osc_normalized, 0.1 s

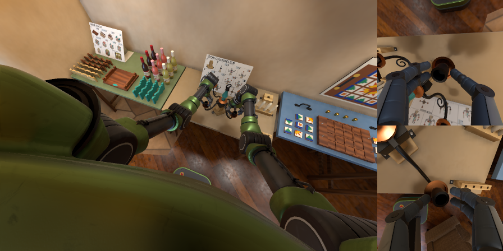R 669 -112 1012, 7 -29 -95, 23 -92 30, 38, tips 0 -28 145, 12 27 146, -12 27 146. L 669 117 1012, -4 -29 -96, 11 95 -30, 38, tips 0 28 146, 12 -27 146, -12 -27 147. Base. Camera 92 23 1827, 39 16 -91, 38 -92 0

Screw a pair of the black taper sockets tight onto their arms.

[-0.005, -0.006, -0.004, 0.000, -0.001, 0.333, 0.40, 0.000, 0.000, 0.000, 0.000, 0.000, 0.000, 0.000, 0.000, 0.000, -0.003, 0.002, 0.000, 0.003, -0.001, 0.318, 0.40, 0.000, 0.000, 0.000, 0.000, 0.000, 0.000, 0.000, 0.000, 0.000, 0.000, 0.000, 0.000]
